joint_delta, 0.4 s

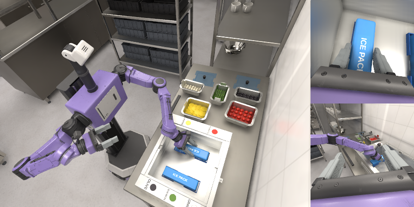R joints 103 112 109 140 -13 -49 143, 365 -213 380, 50 85 -16, 86 -48 18, 94. L joints 78 11 93 71 15 79 47, 693 -3 49, 70 0 -71, 0 -100 0, 55. Torso joints 665. Base. Camera 832 -439 1072, -39 51 -77, 88 45 -15

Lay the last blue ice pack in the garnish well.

R500499500499500500500500 L492500497498495492507490 B500500500
